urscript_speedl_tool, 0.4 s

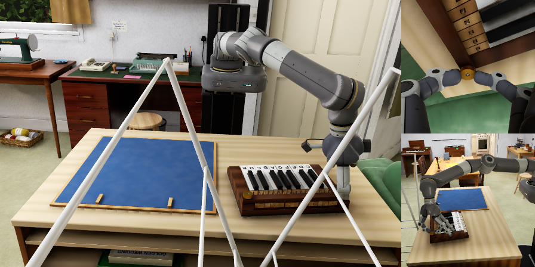R 412 502 750, 22 98 -2, 34 -5 94, 18, tips 0 -23 159, 30 122 160, 0 19 160, -30 124 157. Base. Camera 570, 1 42 91, 100 -3 0

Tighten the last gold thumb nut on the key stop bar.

speedl(in_tool([-0.001, 0.002, 0.001, 0.17, -0.04, 0.80]), a=5)
rq_move(250)
set_thumb([0.000, 0.022, -0.013])
set_index([0.000, -0.034, 0.028])
set_middle([0.000, -0.033, -0.019])
set_ring([0.000, -0.026, 0.021])
set_base([0.000, 0.000, 0.000])
